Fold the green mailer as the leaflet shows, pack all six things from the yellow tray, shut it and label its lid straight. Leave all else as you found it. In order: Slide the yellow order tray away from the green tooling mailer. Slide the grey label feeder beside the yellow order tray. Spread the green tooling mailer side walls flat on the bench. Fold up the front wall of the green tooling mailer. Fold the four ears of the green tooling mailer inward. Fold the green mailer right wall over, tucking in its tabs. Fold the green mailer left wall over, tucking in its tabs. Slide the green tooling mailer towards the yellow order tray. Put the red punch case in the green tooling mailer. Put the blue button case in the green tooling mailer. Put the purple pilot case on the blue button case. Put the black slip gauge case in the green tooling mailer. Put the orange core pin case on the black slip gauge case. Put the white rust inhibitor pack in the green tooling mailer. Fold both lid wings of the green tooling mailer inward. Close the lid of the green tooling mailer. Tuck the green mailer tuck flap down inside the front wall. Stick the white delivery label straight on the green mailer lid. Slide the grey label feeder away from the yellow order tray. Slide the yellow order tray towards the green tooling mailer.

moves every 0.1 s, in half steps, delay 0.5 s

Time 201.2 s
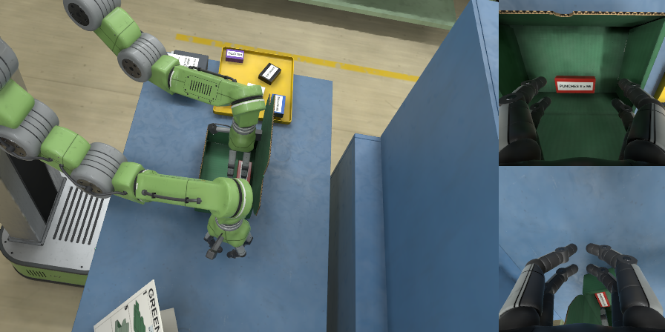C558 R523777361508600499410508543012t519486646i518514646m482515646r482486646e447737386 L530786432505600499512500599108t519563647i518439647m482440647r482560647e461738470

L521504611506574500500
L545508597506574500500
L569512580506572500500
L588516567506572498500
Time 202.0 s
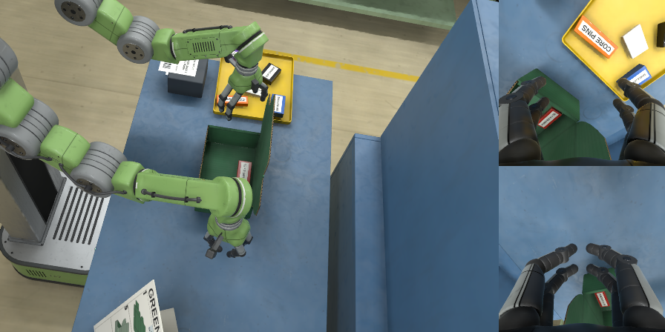C558 R523776361508600499410508543012t519486646i518514646m482515646r482486646e447737386 L534781476505600499583496556108t519562647i518438647m482438647r482561647e457743490

L544504525503532495500
L523500511
L506498504501504496500
hold
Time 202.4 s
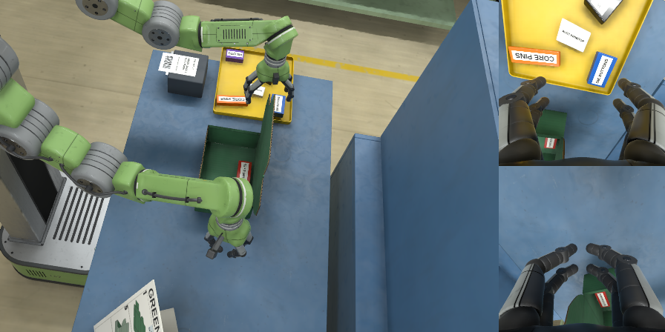C558 R523777361508600499410508543012t519486646i518514646m482515646r482486646e447737386 L554786488505600500600496508108t519562647i518438647m482438647r482561647e472732495

hold
hold
hold
L496498499
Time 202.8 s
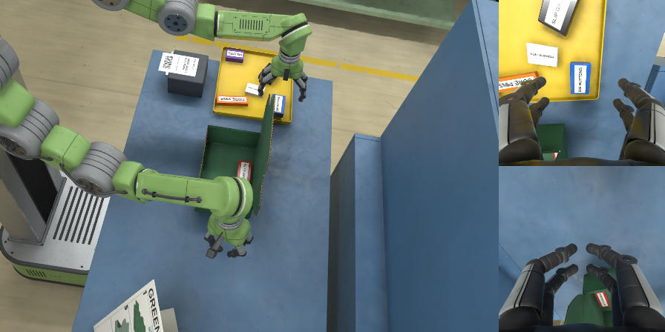C558 R523777361508600499410508543012t519486646i518514646m482515646r482486646e447737386 L563787493506600500599494488108t519562647i518438647m482438647r482561647e481721497

L495498497
hold
hold
hold
L496514499t500494500i500505500m500505500r500495500
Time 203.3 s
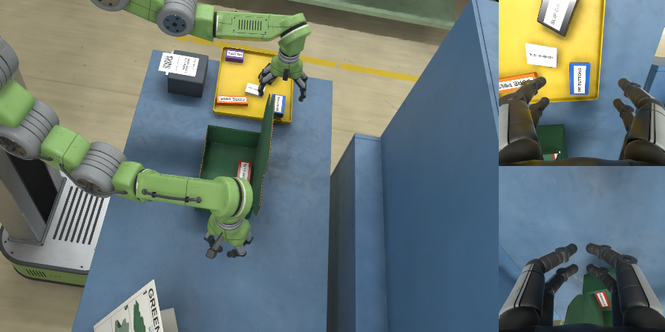C558 R523777361508600499410508543012t519486646i518514646m482515646r482486646e447737386 L563787493507600500599493488108t519562647i518438647m482438647r482561647e481722497

L495530497t500489500i500511500m500511500r500490500
L494542496t500489500i500512500m500511500r500489500
L495544497t500493500i500512500m500511500r500489500
L495532497t500496500i500512500m500511500r500489500
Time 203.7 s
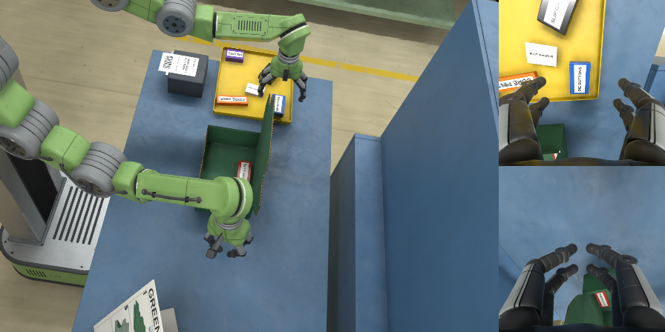C558 R523777361508600499410508543012t519486646i518514646m482515646r482486646e447737386 L563787493507600500599493488108t519562647i518438647m482438647r482561647e481722497

L497514499t500496500i500512500m500512500r500489500
Lt500494500i500512500m500512500r500489500
L494498502t500492500i500505500m500505500r500495500
Lt500492500i500504500m500505500r500495500
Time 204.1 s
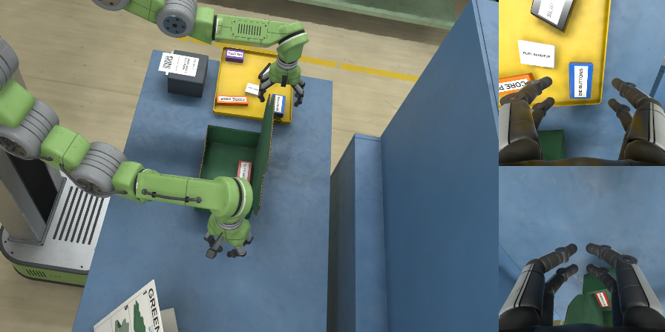C558 R523777361508600499410508543012t519486646i518514646m482515646r482486646e447737386 L562794492507600500599493488086t519551647i518449647m482448647r482551647e481722497

L494500502t500491500
L496504501t500492499i500515498m500515498r500485498
L496510501t500499500i500501500m500501500r500498500
L496518499t500499500m500498500r500502500
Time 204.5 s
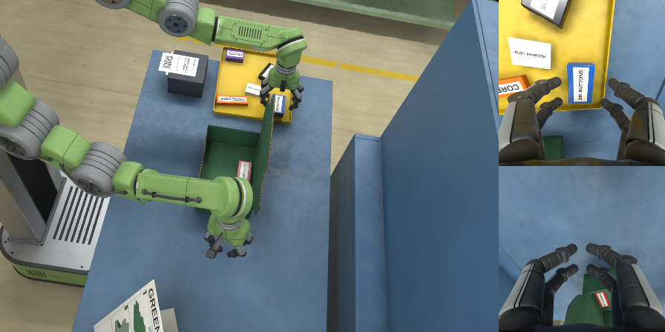C558 R523777361508600499410508543012t519486646i518514646m482515646r482486646e447737386 L563797492507600500599493488066t519545647i518463647m482462647r482538647e482721497

L496522499
L496520501
L494512502
L494504502e515468499
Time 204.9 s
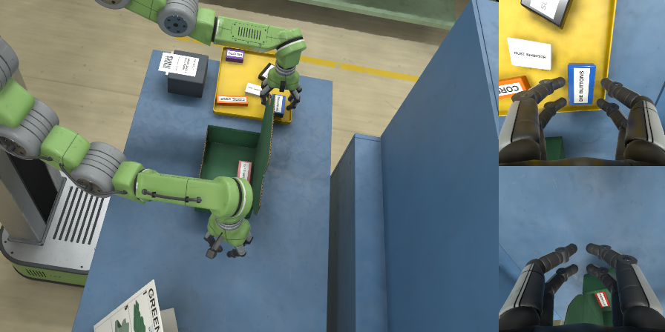C558 R523777361508600499410508543012t519486646i518514646m482515646r482486646e447737386 L563798492507600500599493488048t519534647i518471646m482470646r482530646e482722497

Le513474500
hold
L492498501
hold
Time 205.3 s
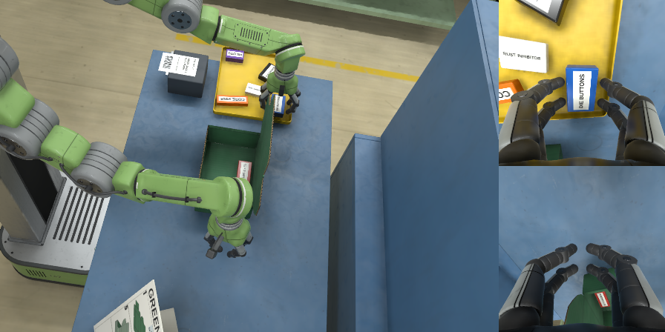C558 R523777361508600499410508543012t519486646i518514646m482515646r482486646e447737386 L563803492507600500599493488053t519535647i518466647m482466646r482534647e484718496

hold
hold
hold
L492498501t500495500i500505500m500505500r500495500e510482499
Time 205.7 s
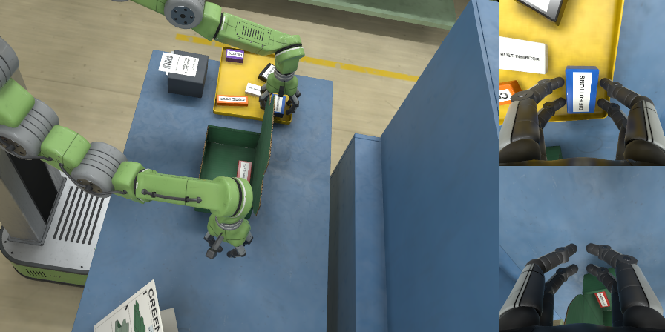C558 R523777361508600499410508543012t519486646i518514646m482515646r482486646e447737386 L563804492507600500599493488053t519535647i518465647m482466646r482534647e486714496

L492500501e513472500
Lt500495500i500505500m500505500r500495500e504498499
L492500503t500494500i500505500m500505500r500495500e488532502
Lt500494500i500505500m500505500r500495500e486534503
Lt500499500i500501500m500501500r500499500
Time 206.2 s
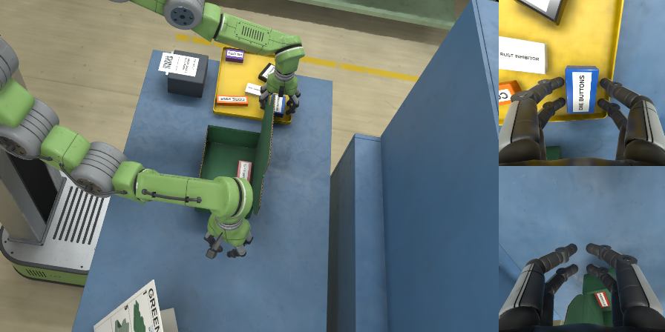C558 R523777361508600499410508543012t519486646i518514646m482515646r482486646e447737386 L563804492507600500599493488053t519534647i518466647m482466646r482534647e486714496

L494498502t500494498i500509498m500508498r500492498
L494492502t500488496i500516495m500516496r500484495
L496478501t500484495i500522493m500521494r500479493
L492460501500496500500r500480494
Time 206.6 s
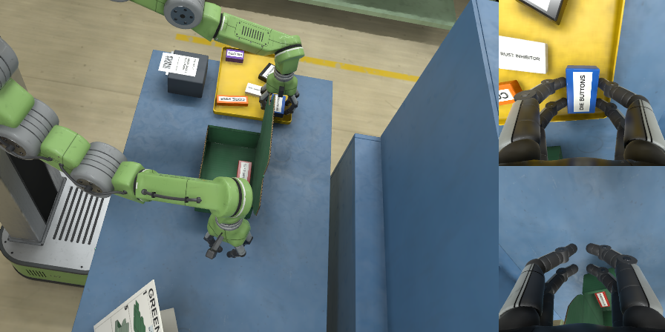C558 R523777361508600499410508543012t519486646i518514646m482515646r482486646e447737386 L563804492507600500599493488042t519528647i518470647m482470646r482529647e486714496

L477446499498484501500t500486496i500521494
L454438496498468501500
L430438486499444503500e441568495
L410444471497424505500e440562486
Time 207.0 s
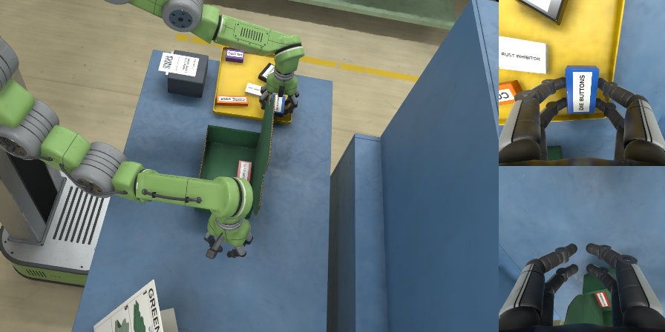C558 R523777361508600499410508543012t519486646i518514646m482515646r482486646e447737386 L563803492507600500599493488040t519527647i518471646m482471646r482527646e485717496

L401452455497414505500e440554480
L402456442497412505500
L412466426496410508500
L425474416496412508500
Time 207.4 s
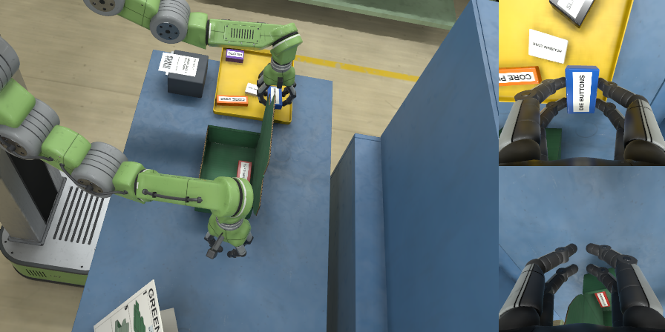C558 R523777361508600499410508543012t519486646i518514646m482515646r482486646e447737386 L557792491507600500600493505040t519527647i518471646m482471646r482527646e476728497

L437484401496412508500
L448492391498416507500e491494454
L459496391497430505500e497488453
L467500395497450503500e499488454
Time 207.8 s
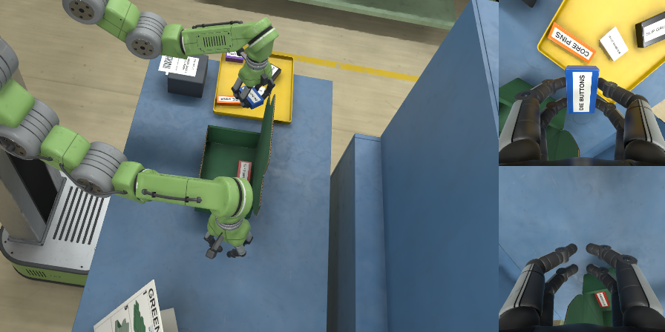C558 R523777361508600499410508543012t519486646i518514646m482515646r482486646e447737386 L537782481506600501578495562040t519527647i518471646m482471646r482527646e462741493

L476504405499472503500
L484506415
L489504436498498501500
L492502458
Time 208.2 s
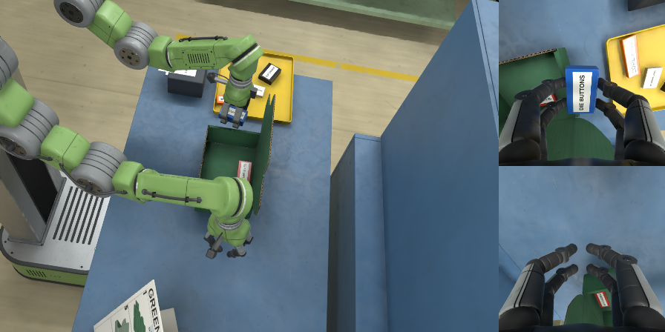C558 R523777361508600499410508543012t519486646i518514646m482515646r482486646e447737386 L525780459501600501528499596040t519527647i518471646m482471646r482527646e456743485

L495500480
hold
L497498503
hold
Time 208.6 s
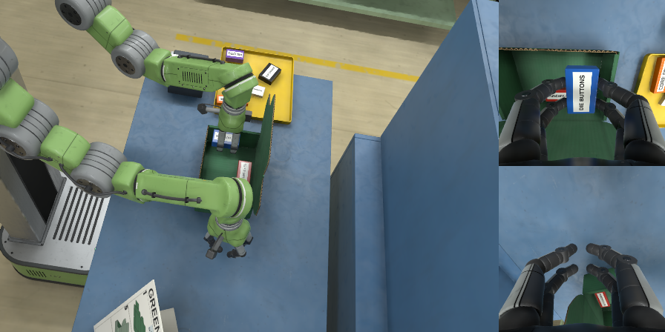C558 R523777361508600499410508543012t519486646i518514646m482515646r482486646e447737386 L521781439500600501510499600040t519527647i518471646m482471646r482527646e456741475

hold
hold
L499496503
L499496504
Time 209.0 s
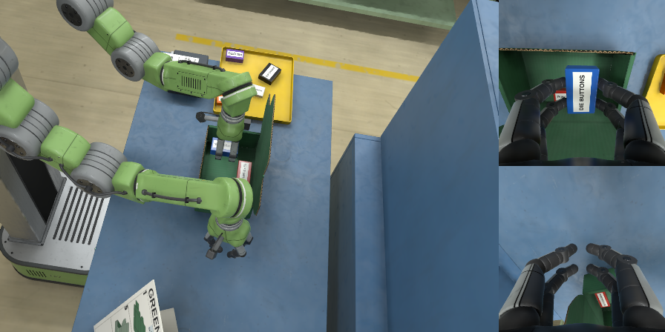C558 R523777361508600499410508543012t519486646i518514646m482515646r482486646e447737386 L521782435500600500510500600040t519527647i518471646m482471646r482527646e457740473

hold
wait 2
L497510503
L497526503
L497546503
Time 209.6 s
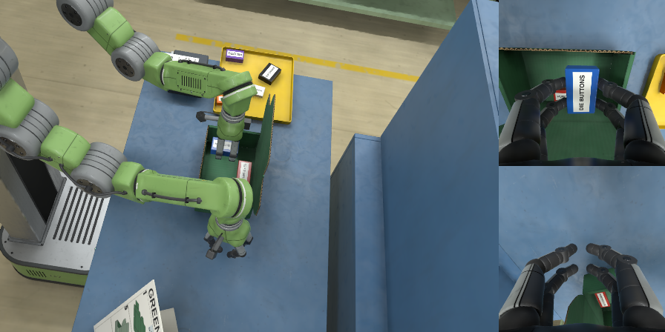C558 R523777361508600499410508543012t519486646i518514646m482515646r482486646e447737386 L521782435500600500510500600040t519527647i518471646m482471646r482527646e457740473

L499558503
L498564501
L496564501
L497556503
L497542503
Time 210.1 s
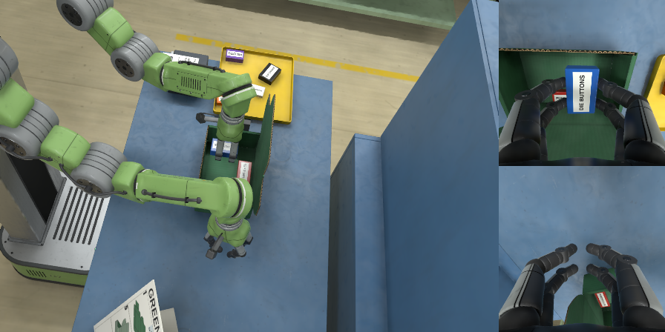C558 R523777361508600499410508543012t519486646i518514646m482515646r482486646e447737386 L521785435500600500510500600040t519527647i518471646m482471646r482527646e456741473

L499522503
L496512501
hold
hold
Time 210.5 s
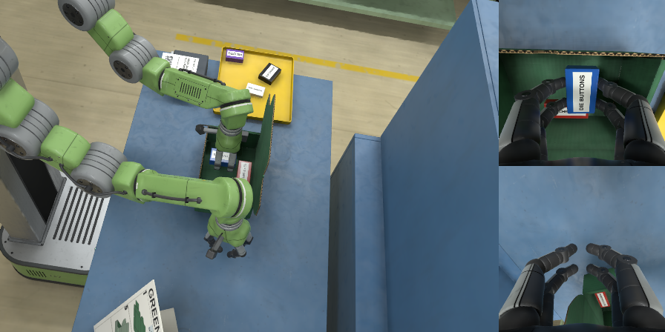C558 R523777361508600499410508543012t519486646i518514646m482515646r482486646e447737386 L521798435499600501510500600040t519527647i518471646m482471646r482527646e455744474

hold
Lt500490497i500516496m500516496r500486497
L497498503t500496499i500506499m500505499r500495499
L497496503t500501500i500499500m500499500r500501500
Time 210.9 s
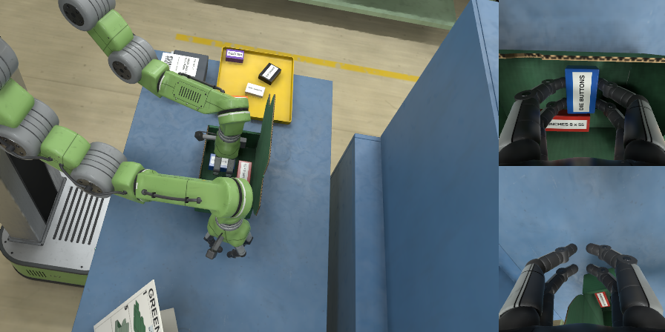C558 R523777361508600499410508543012t519486646i518514646m482515646r482486646e447737386 L521804435500600500510500600040t519527646i518471646m482471646r482527646e454745474

L499492503t500501500i500499500m500499500r500501500
L499474503t500502500i500498500m500499500r500502500
L499450503t500502500i500498500m500498500r500502500
L498430511t500506500i500495500m500494500r500506500
L499418522t500507500i500494500m500494500r500507500
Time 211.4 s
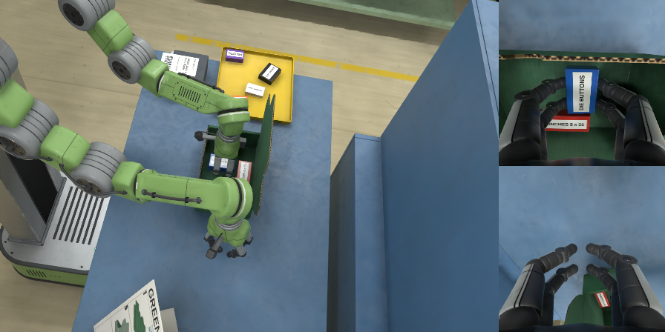C558 R523777361508600499410508543012t519486646i518514646m482515646r482486646e447737386 L521804435500600500510500600041t519528646i518471647m482471646r482528646e454745474

L505422545i500496500
L508434569
L512456593i500499500
L516474609501498502500
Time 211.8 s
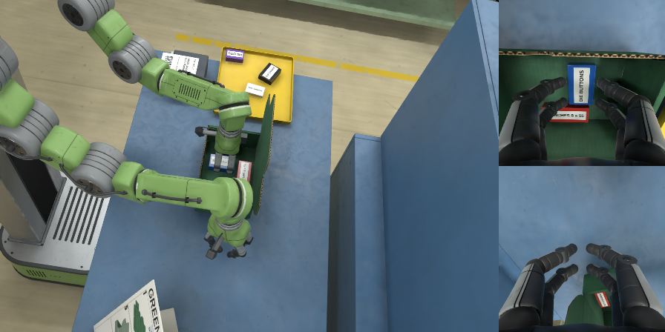C558 R523777361508600499410508543012t519486646i518514646m482515646r482486646e447737386 L521797436500600500510500600046t519530647i518468647m482468646r482530646e454745474

L518490621
L517498625
L515506626
L511510625502498499500
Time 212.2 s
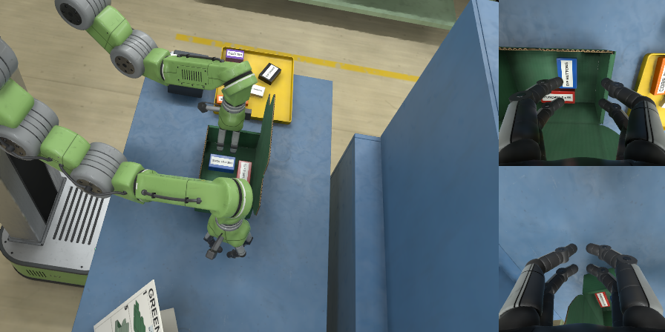C558 R523777361508600499410508543012t519486646i518514646m482515646r482486646e447737386 L522782446501600499510500600057t519536647i518464647m482463646r482536646e455743477

L507512626
L504514623502498499500
L504516623503498501500
L504518623
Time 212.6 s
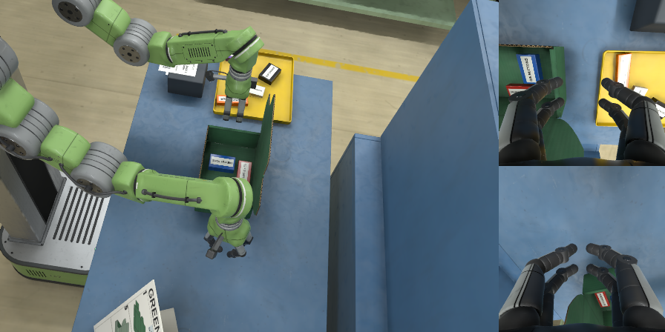C558 R523777361508600499410508543012t519486646i518514646m482515646r482486646e447737386 L526780471500600499509501600057t519537647i518463647m482463646r482536646e455744488

L504516623500498500500
L505514621
L503514615502498499500
L502512605
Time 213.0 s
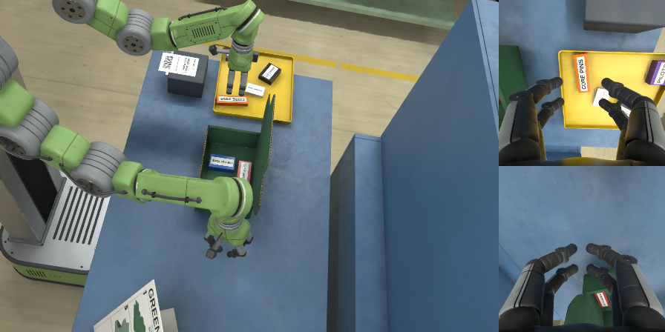C558 R523777361508600499410508543012t519486646i518514646m482515646r482486646e447737386 L527783498500600499508501600057t519537647i518463647m482463646r482536646e454745499

L502508582
L501504554
L498502526
L496500508
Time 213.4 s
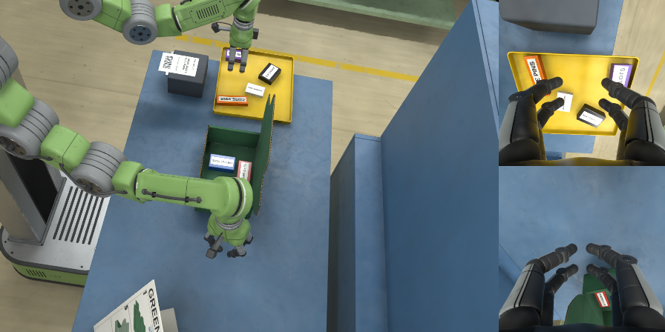C558 R523777361508600499410508543012t519486646i518514646m482515646r482486646e447737386 L528787524499600499507501600057t519537647i518463647m482463646r482536646e455745509

hold
hold
hold
hold
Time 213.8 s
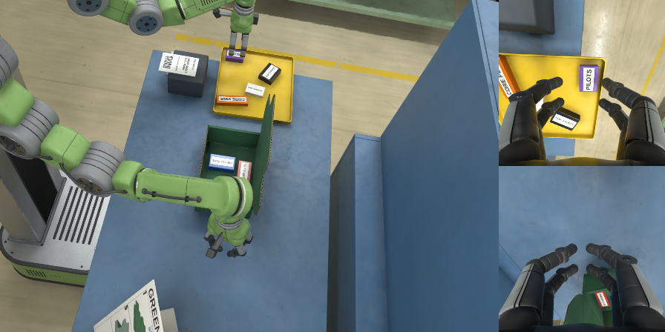C558 R523776361508600499410508543012t519486646i518514646m482515646r482486646e447737386 L528789539499600499506501600057t519537647i518463647m482463646r482536646e457744517

L499498496
hold
hold
hold
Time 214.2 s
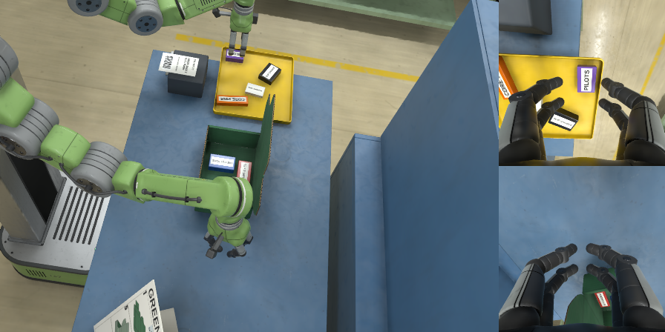C558 R523777361508600499410508543012t519486646i518514646m482515646r482486646e447737386 L528789540500600500506500600057t519537647i518463647m482463646r482536646e456744517

L498520501
L498544501
L496552501500498500500
L498542501
L497528499
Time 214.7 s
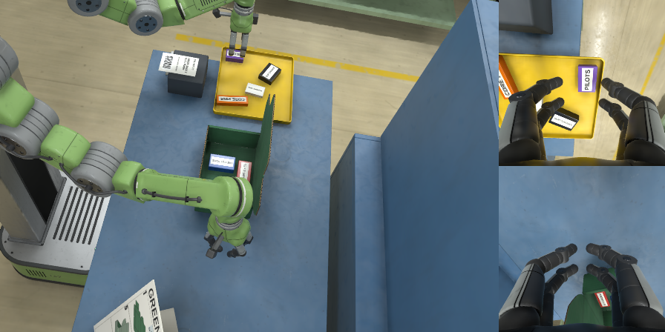C558 R523777361508600499410508543012t519486646i518514646m482515646r482486646e447737386 L528789539500600500506500600057t519537647i518463647m482463646r482536646e456744517

L496514495
L496504489
L494500483
L497498486
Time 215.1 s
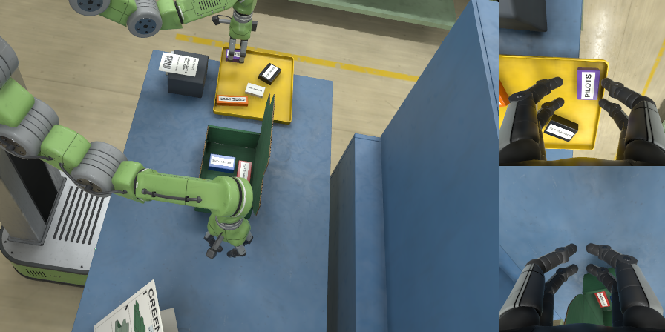C558 R523777361508600499410508543012t519486646i518514646m482515646r482486646e447737386 L528798539499600500506500600057t519537647i518463647m482463646r482536646e456746516

hold
L499502503
L497506505
L497510505
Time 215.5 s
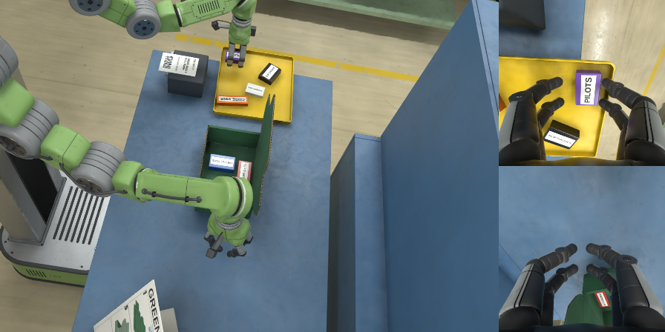C558 R523776361508600499410508543012t519486646i518514646m482515646r482486646e447737386 L528801538499600500505500600058t519537647i518463647m482463646r482537646e455747516

L498514501
L497512499
hold
hold
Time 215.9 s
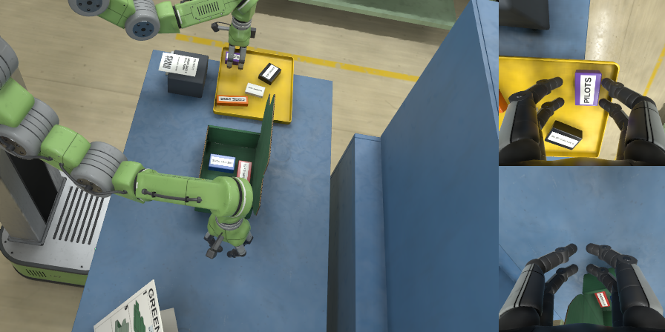C558 R523777361508600499410508543012t519486646i518514646m482515646r482486646e447737386 L528802537499600500505500600058t519537647i518463647m482463646r482537646e455747515

L497498497t500497500i500503500m500503500r500497500
Lt500495500i500505500m500505500r500495500
L497498497t500495500i500505500
L499498496t500495500i500505500m500505500r500495500
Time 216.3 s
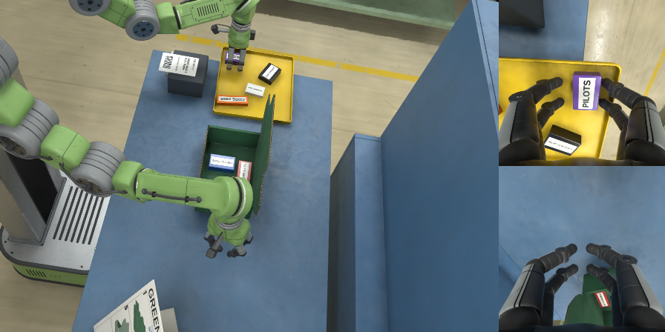C558 R523776361508600499410508543012t519486646i518514646m482515646r482486646e447737386 L528804537499600500505500600058t519537647i518463647m482463646r482537646e454748515

Lt500495500i500505500m500505500r500495500
L498498501t500495500i500505500m500505500r500495500
L497498505t500495500i500505500m500505500r500495500
L498500507t500495500i500505500m500505500r500495500
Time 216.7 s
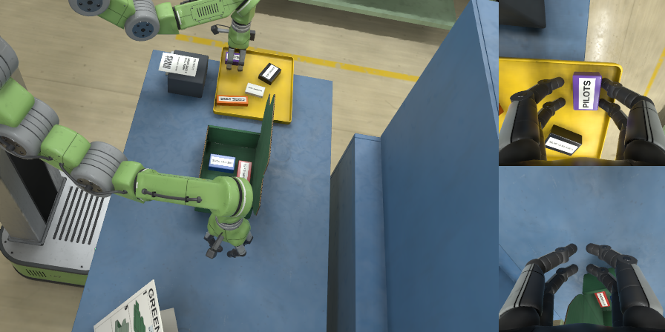C558 R523777361508600499410508543012t519486646i518514646m482515646r482486646e447737386 L528804537500600500505500600051t519533647i518466647m482466647r482534646e454748515

L498500507t500498500i500501500m500505500r500495500
L497500505t500497499i500505499m500505499r500496499
L497496503t500492497i500514496m500513496r500489497
L499490503t500487495i500521493m500520493r500481494
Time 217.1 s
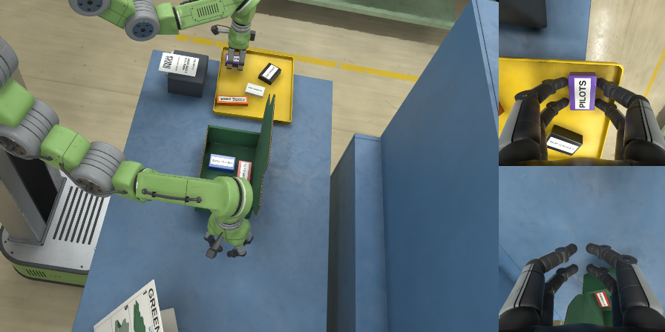C558 R523777361508600499410508543012t519486646i518514646m482515646r482486646e447737386 L528804537500600500505500600040t519528647i518472647m482472647r482528646e454748515

L500474500t500486495i500521493m500520493r500480493
L498460494
L495448479
L494440458
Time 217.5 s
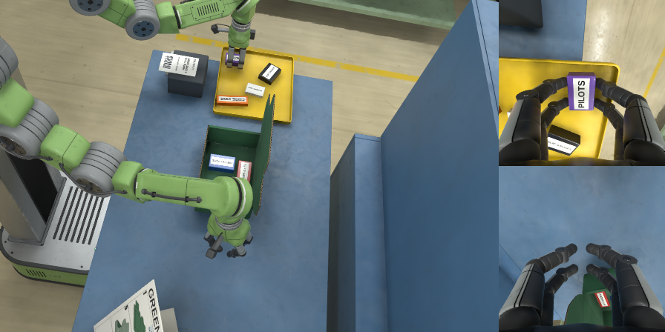C558 R523777361508600499410508543012t519486646i518514646m482515646r482486646e447737386 L528804538500600500505500600037t519525647i518473647m482473647r482526647e455748516

L495436430500502500500
L495438409
L493446397500502500500
L490458389
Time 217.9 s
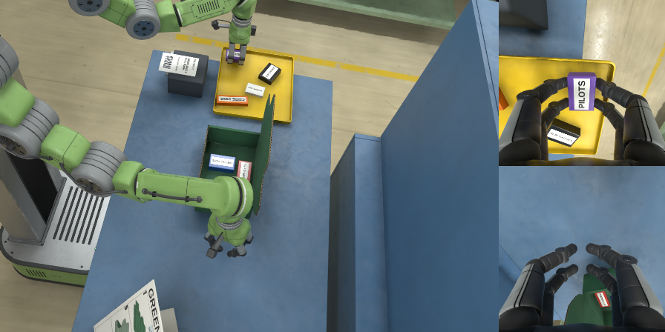C558 R523777361508600499410508543012t519486646i518514646m482515646r482486646e447737386 L528799537500600500505500600035t519525646i518474646m482475646r482525646e455747516

L488472384499502503500
L487484380
L487490380498502501500
L487492380498502501500
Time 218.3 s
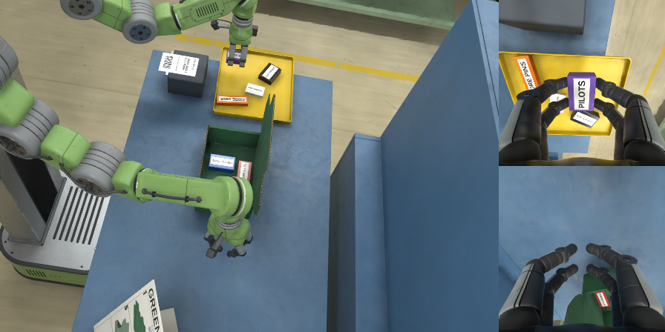C558 R523777361508600499410508543012t519486646i518514646m482515646r482486646e447737386 L528786522501600500506500600035t519525646i518474646m482475646r482525646e454746510

L487494380498502501500
L485494381
L485492381500502500500
L486492382
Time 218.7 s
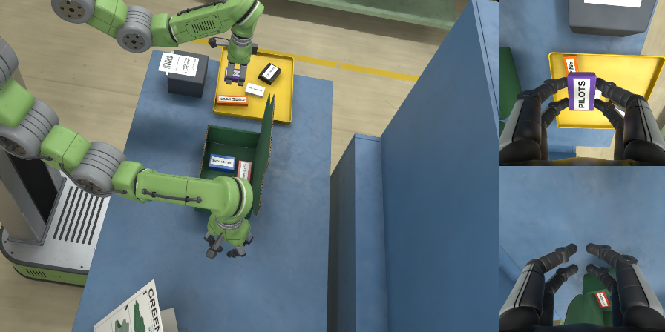C558 R523777361508600499410508543012t519486646i518514646m482515646r482486646e447737386 L526781497500600500507500600035t519525646i518474646m482475646r482525646e453745501

L486496389497502499500
L486500397
L488504407
L488504420
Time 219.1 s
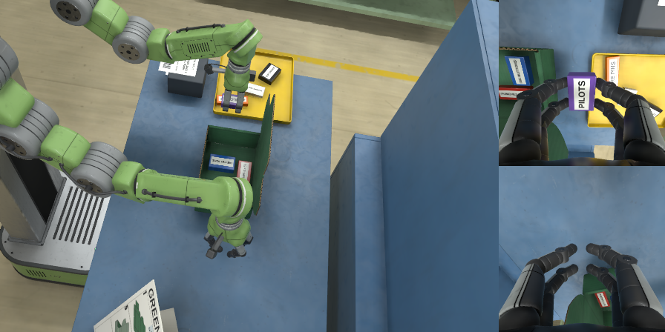C558 R523777361508600499410508543012t519486646i518514646m482515646r482486646e447737386 L524780471500600501508499600035t519525646i518474646m482475646r482525646e454744491

L490504438
L492502458
L495500480
L497498497
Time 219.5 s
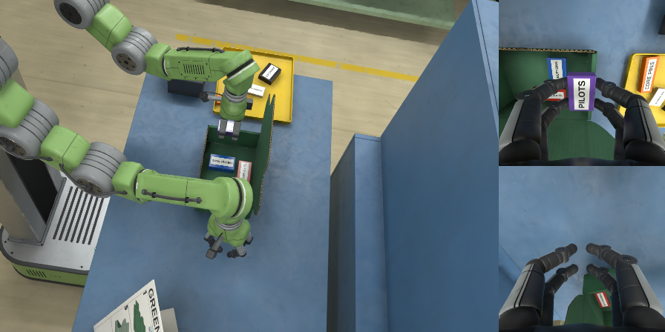C558 R523777361508600499410508543012t519486646i518514646m482515646r482486646e447737386 L522780448500600501510499600035t519525646i518474646m482475646r482525646e455743480

hold
Le499474503
hold
hold
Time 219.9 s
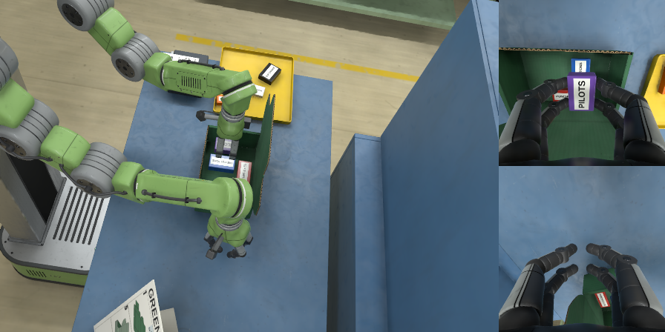C558 R523777361508600499410508543012t519486646i518514646m482515646r482486646e447737386 L521782435500600500510500600035t519525646i518474646m482475646r482525646e457741473

L497498505
L498498507
hold
Le501472502
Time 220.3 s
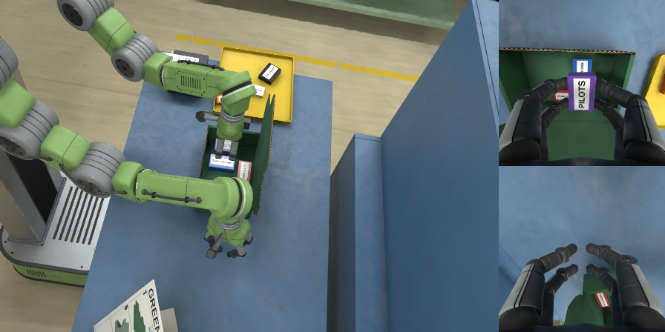C558 R523777361508600499410508543012t519486646i518514646m482515646r482486646e447737386 L521782435500600500510500600035t519525646i518474646m482475646r482525646e457741473

Le501472502
Le501472502
hold
hold
L498512501
